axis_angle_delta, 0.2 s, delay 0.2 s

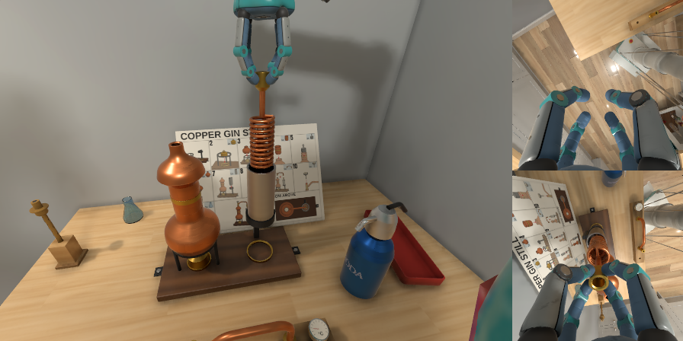R 418 -301 431, -1 0 -100, -5 100 0, 18, tips 0 -14 123, 16 0 122, 0 17 122, -15 0 123. L 403 226 500, 1 0 -100, -17 -99 -1, 32, tips 0 23 123, 22 0 123, 0 -23 123, -23 0 123. Base. Head -40 30. Camera 145 -58 470, 66 -56 -50, -64 -77 0

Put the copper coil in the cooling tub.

right position: 0.0 0.0 -2.9; gripper: 0.3; thumb: 0.0 1.5 -0.9; index: -2.1 0.0 -1.2; middle: 0.0 -2.2 -1.3; ring: 2.3 0.0 -1.4
left position: 0.0 0.0 0.0; gripper: 3.2; thumb: 0.0 0.0 0.0; index: 0.0 0.0 0.0; middle: 0.0 0.0 0.0; ring: 0.0 0.0 0.0
base: 0.0 0.0 0.0
